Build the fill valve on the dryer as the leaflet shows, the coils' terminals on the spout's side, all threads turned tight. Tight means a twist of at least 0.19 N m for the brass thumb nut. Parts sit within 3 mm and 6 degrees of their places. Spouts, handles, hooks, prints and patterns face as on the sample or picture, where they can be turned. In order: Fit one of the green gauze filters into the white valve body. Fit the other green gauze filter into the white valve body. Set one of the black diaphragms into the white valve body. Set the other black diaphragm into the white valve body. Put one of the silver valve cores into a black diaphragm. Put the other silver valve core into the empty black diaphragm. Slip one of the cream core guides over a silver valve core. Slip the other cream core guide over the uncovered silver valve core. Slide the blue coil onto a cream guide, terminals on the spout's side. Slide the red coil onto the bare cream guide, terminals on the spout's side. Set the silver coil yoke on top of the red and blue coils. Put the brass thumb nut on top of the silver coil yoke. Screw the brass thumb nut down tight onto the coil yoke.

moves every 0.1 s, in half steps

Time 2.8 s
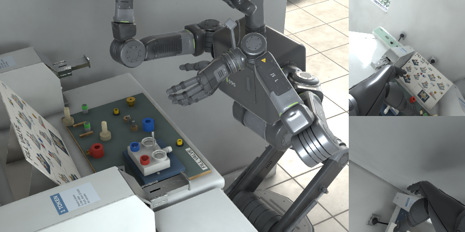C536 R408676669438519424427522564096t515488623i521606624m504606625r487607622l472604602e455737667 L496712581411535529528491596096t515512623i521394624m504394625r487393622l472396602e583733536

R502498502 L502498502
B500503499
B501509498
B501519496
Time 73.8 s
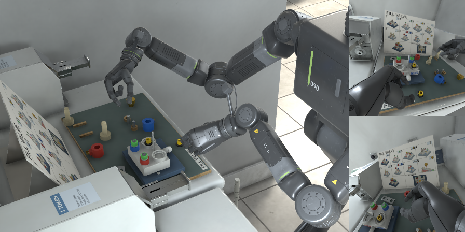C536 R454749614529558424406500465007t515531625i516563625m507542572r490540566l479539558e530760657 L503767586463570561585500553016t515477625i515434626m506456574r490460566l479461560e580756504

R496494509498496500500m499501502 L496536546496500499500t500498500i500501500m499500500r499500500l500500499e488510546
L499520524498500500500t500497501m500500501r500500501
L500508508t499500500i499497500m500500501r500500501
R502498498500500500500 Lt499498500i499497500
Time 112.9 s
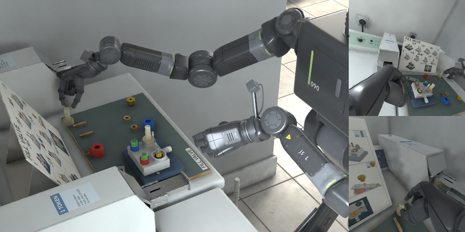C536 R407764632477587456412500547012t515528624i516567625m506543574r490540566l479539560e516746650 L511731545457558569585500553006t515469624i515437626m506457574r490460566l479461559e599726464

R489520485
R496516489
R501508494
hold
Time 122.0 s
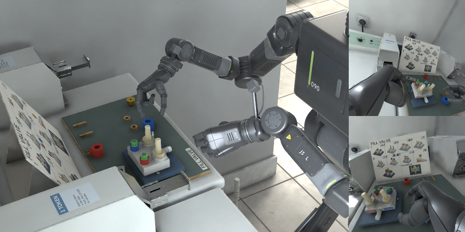C536 R475760612508569428401500490027t515518625i515576626m506544574r490541566l478539559e556767676 L512731545457558569585500553006t515469624i515437626m506457574r490460566l479461559e599726464

R489552588484496498500
R490550582486496499500
R491542568490498500500
R493530548494498501500
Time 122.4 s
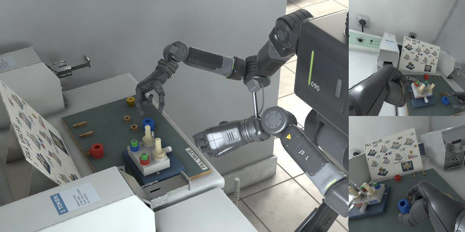C536 R473769627509562422401500488027t515518625i515576626m506544574r490541566l478539559e565768679 L512731545457558569585500553006t515469624i515437626m506457574r490460566l479461559e599726464

R496514526496500499500
R500506508498500500500
hold
hold
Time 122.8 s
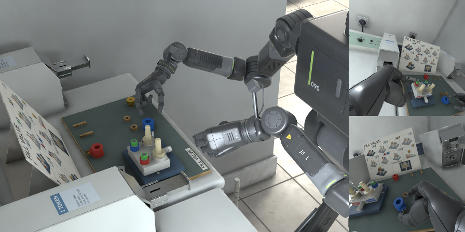C536 R473771630510561421401500488027t515518625i515576626m506544574r490541566l478539559e565768679 L512731545457558569585500553006t515469624i515437626m506457574r490460566l479461559e599726464

hold
R500498500
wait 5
R501498496
hold
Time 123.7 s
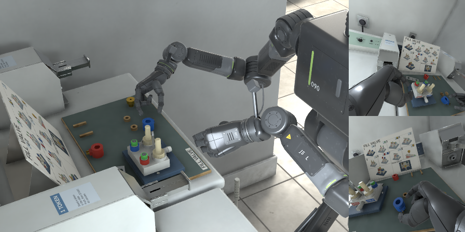C536 R473771630510561421401500487027t515518625i515576626m506544574r490541566l478539559e565768679 L512731545457558569585500553006t515469624i515437626m506457574r490460566l479461559e599726464

hold
hold
R498500483
R492506470
R490510461500498500500
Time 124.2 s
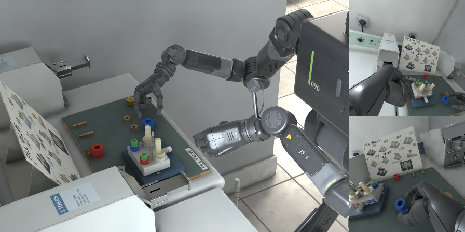C536 R472772626510561421401500487027t515518625i515576626m506544574r490541566l478539559e564769678 L512731545457558569585500553006t515469624i515437626m506457574r490460566l479461559e599726464

R492514463
R499512469
R503510478
R503506488
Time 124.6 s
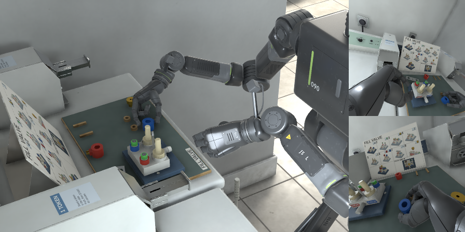C536 R471775621511561421401500487027t515518625i515576626m506544574r490541566l478539559e563770675 L512731545457558569585500553006t515469624i515437626m506457574r490460566l479461559e599726464

hold
R502498498
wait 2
Rt500506500i500494500
R500500498
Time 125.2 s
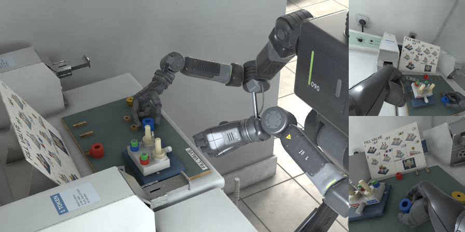C536 R471775620511561421401500487023t515520625i515574626m506544574r490541566l478539559e563770675 L512731545457558569585500553006t515469624i515437626m506457574r490460566l479461559e599726464

Ri500493500
R502500498t500505500i500493500
R502500498t499500500i500496500
Rt500504499i501494498
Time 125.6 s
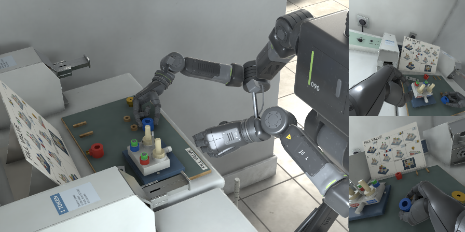C536 R471776620510561421401500487019t516522625i515570626m506544574r490541566l478539559e563770675 L512731545457558569585500553006t515469624i515437626m506457574r490460566l479461559e599726464

Rt500508498i501490497m500500497r500500497l501501498
R502496498t500512497i501490497
R502484498m500500497r500500497l501501497
R501468496502504500500m500500497r500500497e496498499
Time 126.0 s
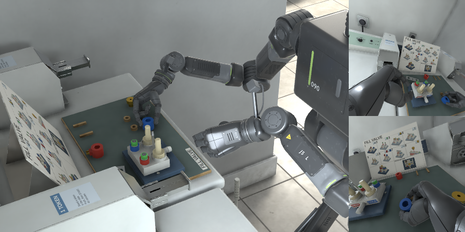C536 R471774620511561421401500487017t515524624i515569625m506544571r490541563l479540557e563770675 L512731545457558569585500553006t515469624i515437626m506457574r490460566l479461559e599726464

R504450482500512500500t501510498i501490498m500500497l500500498
R506438464500522500500m500500497r500500497l500500498
R510430445500528500500
R512426429500530500500m500500497r500500497l500501498
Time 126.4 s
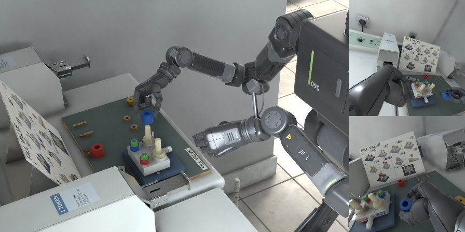C536 R472762612498561421400500502017t515524624i515569625m506544568r490541560l479540555e562771673 L512731545457558569585500553006t515469624i515437626m506457574r490460566l479461559e599726464

R511426423500532500500e471518448
R511428423500532500500m500500497r500501497l500501498e459518434
R511426423500534500500
R511428423500534500500m500501498l500501498
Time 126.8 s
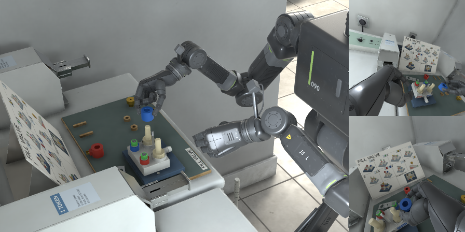C536 R473747597480561424403500525017t515524624i515569625m506544564r490541557l478541552e555774661 L512731545457558569585500553006t515469624i515437626m506457574r490460566l479461559e599726464

R510448428500532502500m500501498r499501499
R508472436500528502500
R507500459500520500500
R504516482500512500500
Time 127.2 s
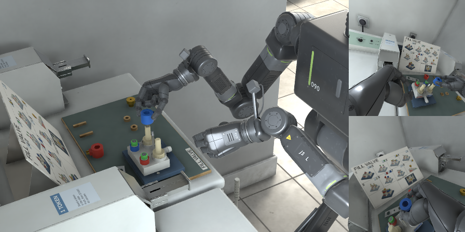C536 R474743586467561428409500542018t515524624i515569625m506545563r490542556l478542551e548775646 L512731545457558569585500553006t515469624i515437626m506457574r490460566l479461559e599726464

R502518498500506500500
hold
hold
R502498500
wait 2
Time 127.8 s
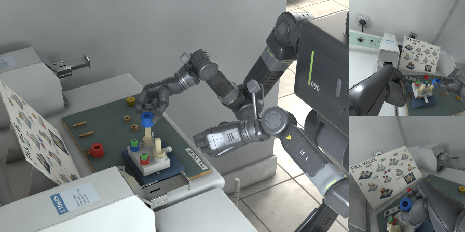C536 R474745586466561429410500543018t515524624i515569625m506545563r490542556l478542551e550776645 L512731545457558569585500553006t515469624i515437626m506457574r490460566l479461559e599726464

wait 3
R502498502t502510498r500501500
hold
R502498502
hold
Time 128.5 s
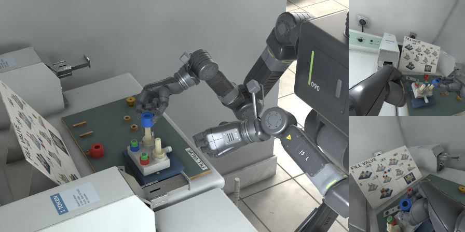C536 R474745586466561429410500543018t516524624i515569625m506545563r490543556l478542551e550776646 L512731545457558569585500553006t515469624i515437626m506457574r490460566l479461559e599726464

hold
hold
R500506498502502498500
R500514498504502499500
R500518498
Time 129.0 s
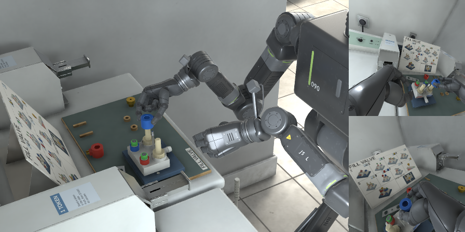C536 R473748586466563430410499544018t516524624i515569625m506545563r490543556l478542551e551777645 L512731545457558569585500553006t515469624i515437626m506457574r490460566l479461559e599726464

R500520498502500498500
R502524498
R502528500
R502532500
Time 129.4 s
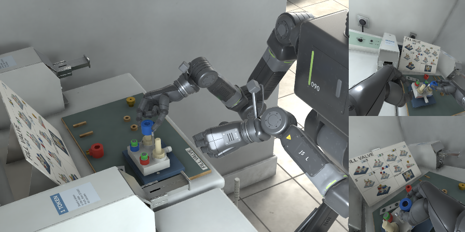C536 R473753586466563431410500544018t516524624i515569625m506545563r490543556l478542551e554778646 L512731545457558569585500553006t515469624i515437626m506457574r490460566l479461559e599726464

R502532500
R502530500e522506513
R502524500e518504512
R502514500
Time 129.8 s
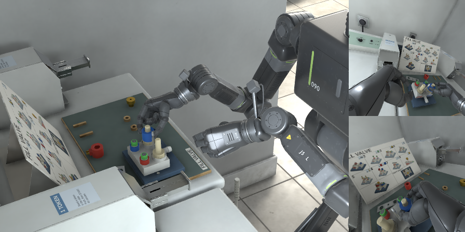C536 R473759586466563430410500544018t516524624i515569625m506545563r490543556l478542551e558779648 L512731545457558569585500553006t515469624i515437626m506457574r490460566l479461559e599726464

hold
hold
R500500500t500507499i501492499
R500498500t500502500i500497500
Rt500499500i500501500
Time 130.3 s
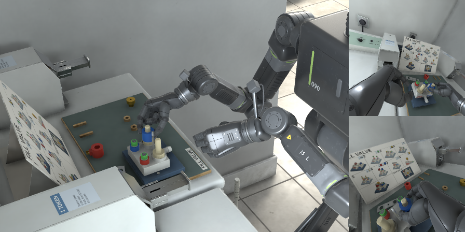C536 R473759586466563430410500544019t516523624i515569626m506545563r490543556l478542551e559779649 L512731545457558569585500553006t515469624i515437626m506457574r490460566l479461559e599726464

Rt500499500i500502500
R502498500t500499500i500502500
R502496500t500498500i500502500
Rt500497500i500503500
Ri500504500m500500502r500499501l500499501
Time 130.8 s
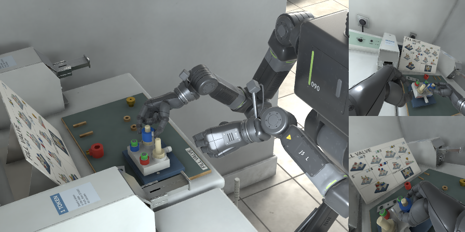C536 R473759586466563430410500544023t516521624i515572626m506545563r490543556l478542551e559779648 L512731545457558569585500553006t515469624i515437626m506457574r490460566l479461559e599726464

Rm500499506r500498504l500500503
R500492500t499498500m500498507r500499503l501498505
R500480500m500499507r500499507l500499503
R502470500503496503500m500500506r500499505l501498504
